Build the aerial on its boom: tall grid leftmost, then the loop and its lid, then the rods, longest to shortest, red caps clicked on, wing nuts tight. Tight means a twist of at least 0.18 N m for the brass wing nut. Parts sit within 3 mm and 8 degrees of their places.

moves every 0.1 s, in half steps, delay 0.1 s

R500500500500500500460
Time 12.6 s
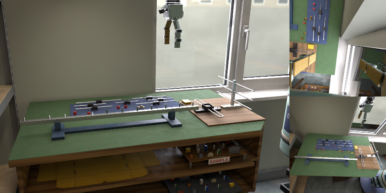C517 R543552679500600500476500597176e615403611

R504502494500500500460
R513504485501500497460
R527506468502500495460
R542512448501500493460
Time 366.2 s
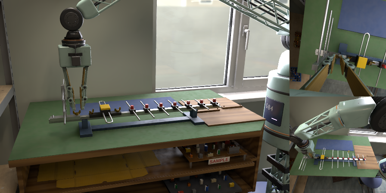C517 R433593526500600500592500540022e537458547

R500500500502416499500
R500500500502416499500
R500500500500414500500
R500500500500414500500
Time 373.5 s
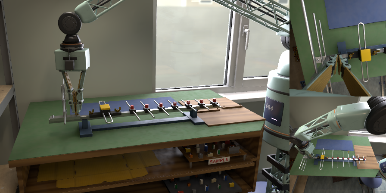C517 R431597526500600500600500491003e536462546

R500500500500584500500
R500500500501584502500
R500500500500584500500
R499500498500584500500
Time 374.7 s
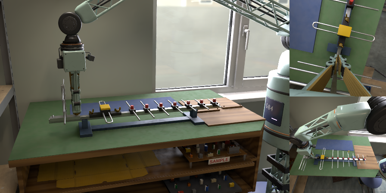C517 R431597526500600500535500406003e536462546

R500500500
hold
hold
R500492500
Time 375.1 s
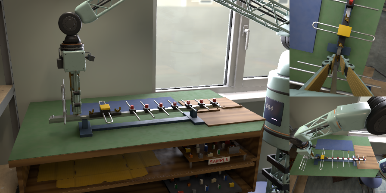C517 R431597526500600501535501406022e536462546

R500480500500498500500
R503478501500472500500
R505486502500438500500
R507496501499418498500
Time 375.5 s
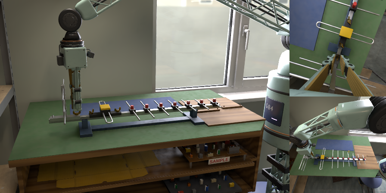C517 R431594526500600500548501412022e537460546

R507498501499414498500
R504500500500416500500
R503500501500416500500
R500500500500416500500
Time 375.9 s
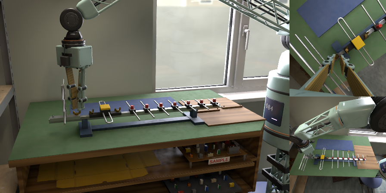C517 R433594526500600500590500456022e537458546

R498500501500416500500
R500500500500414500500
R500500500500414500500
R500502500500416500500
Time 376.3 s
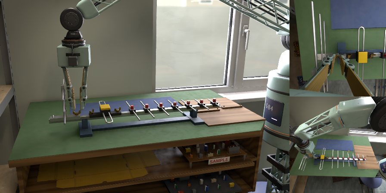C517 R433594527500600500598500518022e537458547

R500500500500416500500
R500500500500416500500
R500500500500416500500
R500500500502416499500
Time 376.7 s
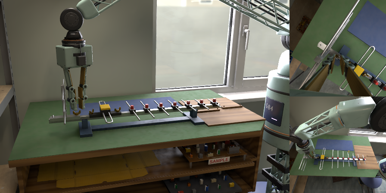C517 R433594527500600500569500572022e537458547

R500500500502416499500
R499500498500416500500
R500500500500414500500
R500500500500414500500
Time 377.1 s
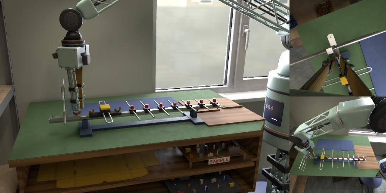C517 R433594526500600500514500599022e537458546

R500500500500416500500
R500500500500416500500
R500500500500416500500
R500500500500416500500
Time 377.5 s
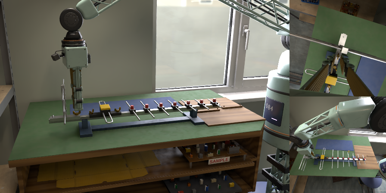C517 R433594526500600500453500588022e537458546

R500500500500416500500
R500500500500416500500
R500500500500416500500
R500502500500414500500
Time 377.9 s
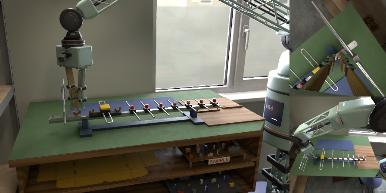C517 R433594526500600500410500544022e537458546

R500500500500414500500
R500500500500416500500
R500500500500416500500
R500500500500416500500
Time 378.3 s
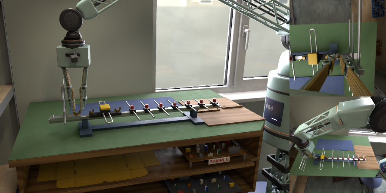C517 R433594526500600500402500483022e537458546

R500500500500416500500
R500500500500416500500
R500500500500416500500
R498500501500416500500
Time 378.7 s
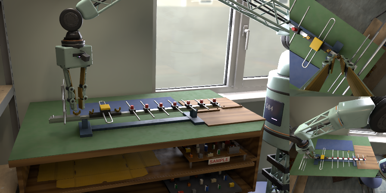C517 R433594526500600500425500434022e537459546

R496500500500416500500
R493500499500416500500
R494502496500416500500
R497506497500442500500
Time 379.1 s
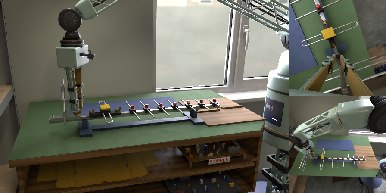C517 R432594526500600500485500401022e537460546

R497512499
R498516501
R500514500
R500510500
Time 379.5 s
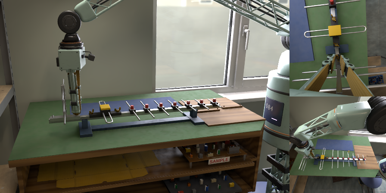C517 R431596526500600500503500400022e536461546

hold
hold
hold
R500500500500500500478
hold
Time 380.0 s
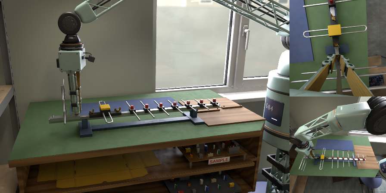C517 R431597526500600500503500400022e536462546

hold
hold
hold
hold
R500498500498512501500
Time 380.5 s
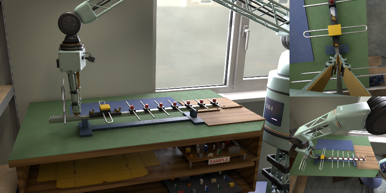C517 R431597526500600500503500400003e536462546

R500500500498544501500
R500500500500572500500
R499500498502584499500
R499500498500584500500
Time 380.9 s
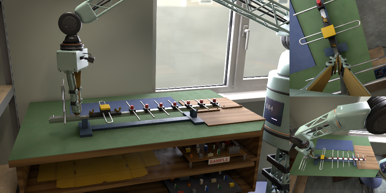C517 R431597526500600499482499402003e536462546

R501500497498584501500
R500500500498584501500
R500500500500586500500
R499500498500586500500
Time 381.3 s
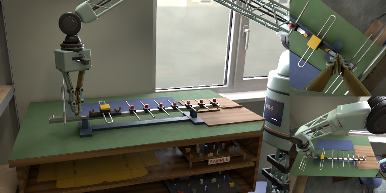C517 R431597526500600500428500431003e536461546

R499500498500584500500
R499500498500584500500
R499500498500584500500
R499500498500586500500
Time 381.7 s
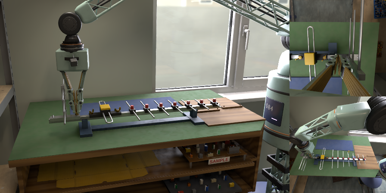C517 R431598526500600500400500494003e536462546

R499500498500586500500
R499500498500584500500
R499500498500584500500
R499500498500584500500
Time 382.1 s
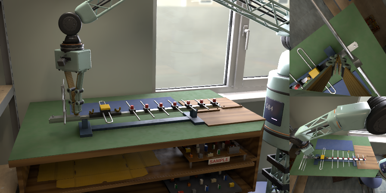C517 R431598526500600500416500554003e536462546

R499500498500584500500
R499500498500586500500
R499500498500586500500
R499500498498584501500
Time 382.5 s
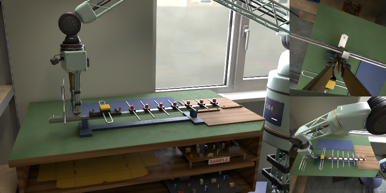C517 R431598526500600500464500593003e536462546

R500500500498584501500
R500500500498584501500
R499500498500584500500
R499500498500584500500
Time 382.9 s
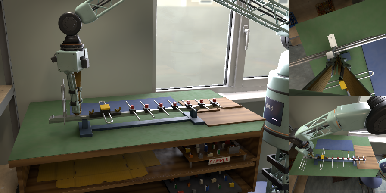C517 R431598526500600500518500598003e536462546

R499500498500584500500
R500500500498586501500
R500500500500586500500
R500500500500584500500
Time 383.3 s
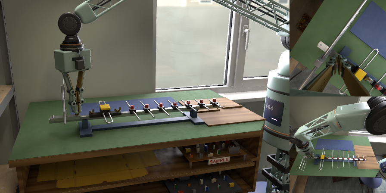C517 R431598526500600500577500564003e536462546

R499500498500584500500
R499500498501584502500
R499500498500584500500
R500500500500586500500
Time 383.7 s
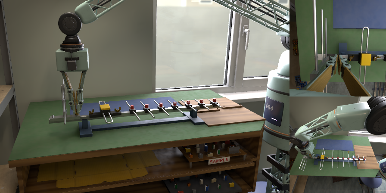C517 R431598526500600500600500507003e536462546

R500500500500586500500
R500500500501584502500
R499500498500584500500
R499500498500584500500
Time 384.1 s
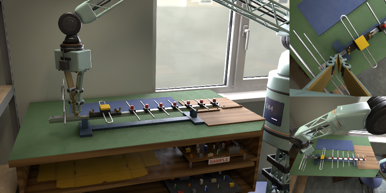C517 R431598526500600500585500447003e536462546

R499500498500584500500
R500500500500572500500
R500500500500540500500
hold
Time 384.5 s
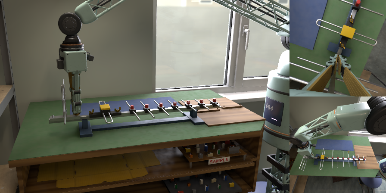C517 R431598526500600500545500411003e536462546

R499500498500502500500
hold
hold
R500500500500500500516
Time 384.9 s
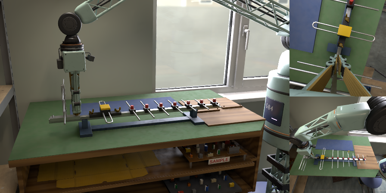C517 R431598526500600500535500406003e536462546

hold
hold
hold
R500500500
hold
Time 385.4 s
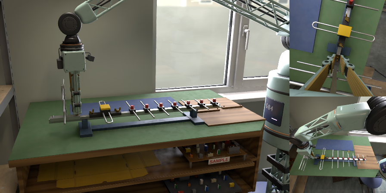C517 R431598526500600500535500406022e536462546

R500496500
R500486500
R502478499500486500500
R504482500500454500500
R505490502500428500500
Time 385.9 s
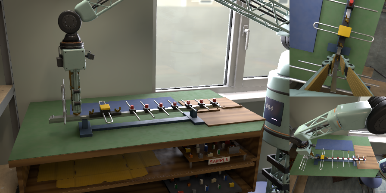C517 R431595526500600500538500408022e536461546

R506496504500416500500
R505498502500414500500
R504500500500414500500
R502502499499416498500
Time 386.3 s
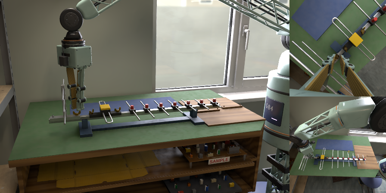C517 R433594527500600500583500444022e537458546

R500500500499416498500
R498502501500416500500
R500500500500416500500
R500500500500416500500
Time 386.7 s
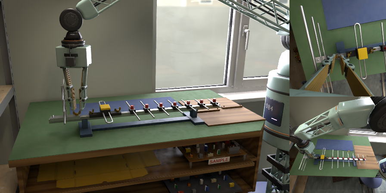C517 R433594527500600500600500495022e537458547

R500500500500416500500
R500500500500416500500
R500500500500416500500
R500502500500414500500
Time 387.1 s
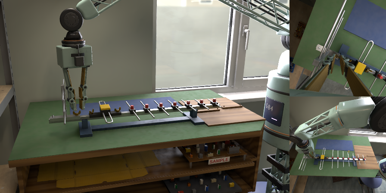C517 R433594527500600500580500560022e537458547

R500500500500414500500
R500498500500416500500
R500500500500416500500
R500500500500416500500
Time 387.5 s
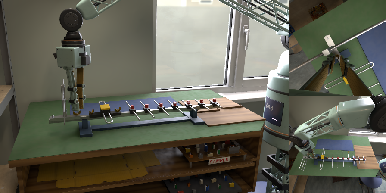C517 R433594527500600500529500596022e537458547

R500500500500416500500
R500500500500416500500
R500500500500416500500
R500500500500416500500
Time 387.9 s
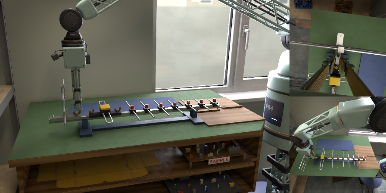C517 R433594527500600500467500595022e537459547

R500500500500416500500
R500500500500416500500
R500500500500414500500
R500502500500414500500
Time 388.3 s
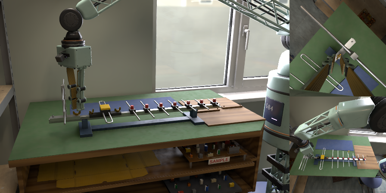C517 R433594527500600500418500558022e537459547

R500500500500416500500
R500500500500416500500
R500500500500416500500
R500500500500416500500
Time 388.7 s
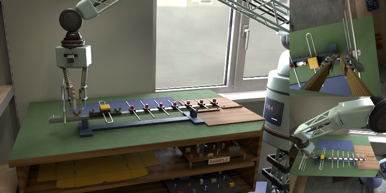C517 R433594527500600500400500506022e537459546

R500500500500416500500
R500500500500414500500
R500500500498416501500
R500502500498416501500
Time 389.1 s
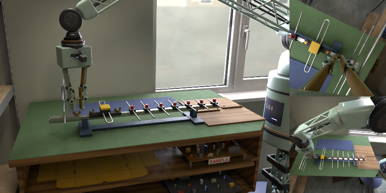C517 R433594526500600500420500440022e537459546

R497500499500416500500
R493500499500416500500
R492500497500416500500
R496502500500428500500
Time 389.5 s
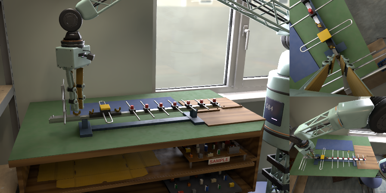C517 R432594526500600500463500407022e537459546

R497508499501460502500
R497514499
R500516500500500500500
R500514500
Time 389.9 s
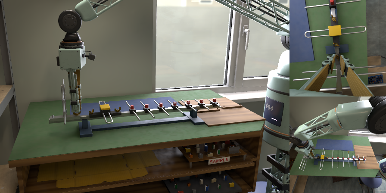C517 R431596526500600500503500400022e536461546

hold
hold
hold
hold
R500500500500500500478
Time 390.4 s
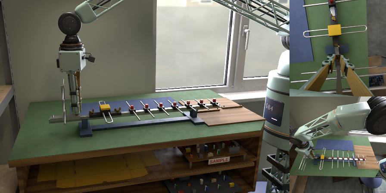C517 R431597526500600500503500400022e536462546

hold
hold
hold
hold
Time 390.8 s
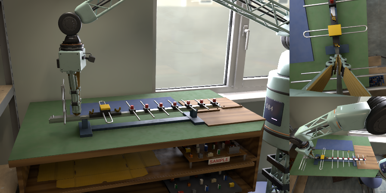C517 R431598526500600500503500400003e536462546

hold
R500500500500512500500
R500500500500544500500
R499500498500572500500
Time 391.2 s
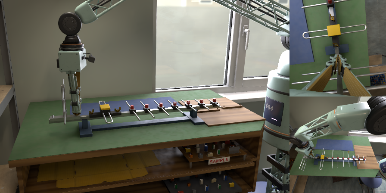C517 R431598526500600500496500400003e536462546

R499500498500584500500
R499500498498586501500
R500500500498586501500
R500500500500584500500
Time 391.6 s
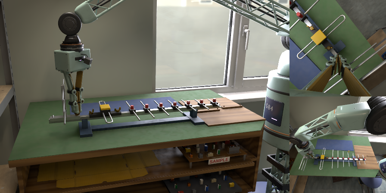C517 R431598526500600500439500421003e536462546

R499500498500584500500
R499500498500584500500
R500500500500586500500
R500500500500584500500
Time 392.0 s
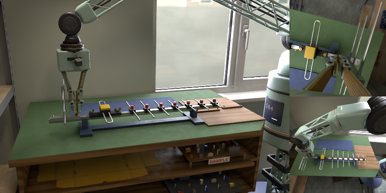C517 R431598526500600500407500464003e536462546

R500500500500584500500
R499500498500586500500
R499500498500586500500
R500500500500584500500
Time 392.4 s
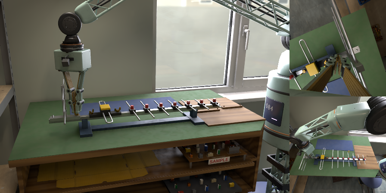C517 R431598526500600500406500533003e536462546

R500500500500584500500
R500500500500584500500
R500500500500586500500
R500500500500584500500
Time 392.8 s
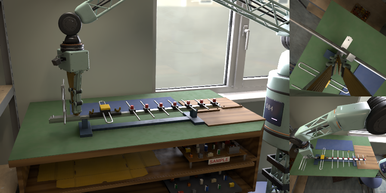C517 R431598526500600500443500582003e536462546

R500500500498584501500
R499500498500584500500
R500500500500586500500
R499500498500586500500
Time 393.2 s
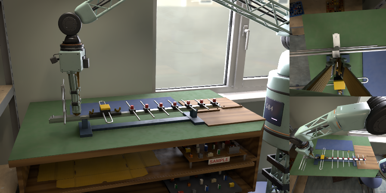C517 R431598526500600500494500600003e536462546

R500500500498584501500
R500500500500584500500
R500500500500584500500
R501500497500584500500
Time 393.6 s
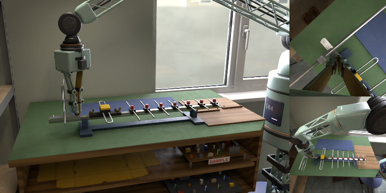C517 R431598526500600500560500580003e536462546

R501500497498586501500
R499500498500586500500
R500500500500584500500
R500500500500584500500
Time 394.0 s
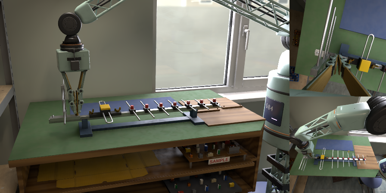C517 R431598526501600500596499529003e535462546

R499500498501586502500
R499500498500584500500
R499500498500584500500
R499500498500584500500
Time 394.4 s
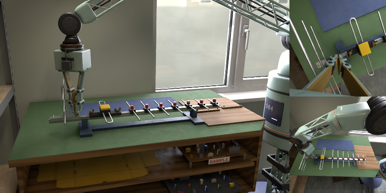C517 R431598526500600500595500468003e536462546

R499500498500586500500
R499500498500586500500
R499500498500584500500
R499500498500570500500
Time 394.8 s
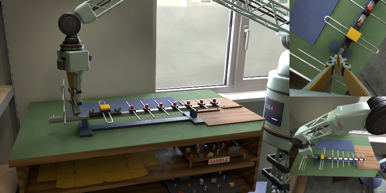C517 R431598526500600500557500418003e536462546

R499500498500540500500
hold
hold
R499500498498500501516
